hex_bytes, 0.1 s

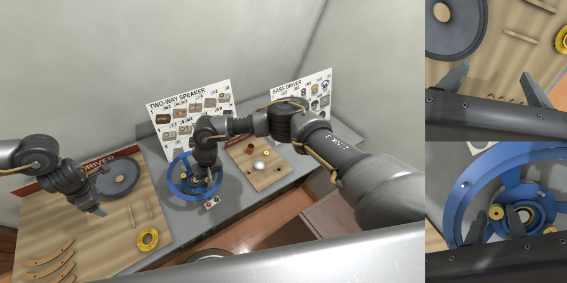R -21 691 334, 0 100 0, -91 0 -41, 33. L -402 632 215, 0 100 0, 55 0 -83, 88. Base. Camera 764, 0 79 61, 100 0 0

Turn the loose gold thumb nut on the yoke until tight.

800800800800800800AE1800800800800800800340800800800
